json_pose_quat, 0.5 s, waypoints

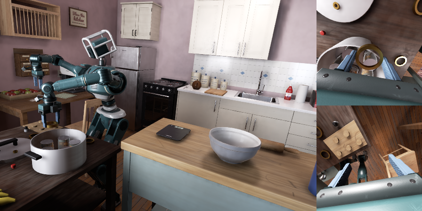R 398 -299 287, -1 0 -100, 0 -100 0, 100. L 516 260 177, -1 0 -100, -97 -22 1, 67. Base. Camera 923 1426 633, -72 -64 -27, -68 73 8
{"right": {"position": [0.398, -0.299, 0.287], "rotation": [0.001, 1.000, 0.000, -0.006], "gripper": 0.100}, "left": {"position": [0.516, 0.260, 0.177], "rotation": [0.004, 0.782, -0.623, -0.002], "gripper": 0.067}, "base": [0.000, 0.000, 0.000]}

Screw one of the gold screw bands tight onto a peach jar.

{"right": {"position": [0.398, -0.299, 0.286]}, "left": {"position": [0.568, 0.323, 0.156], "rotation": [-0.001, 0.915, -0.403, -0.002], "gripper": 0.057}}
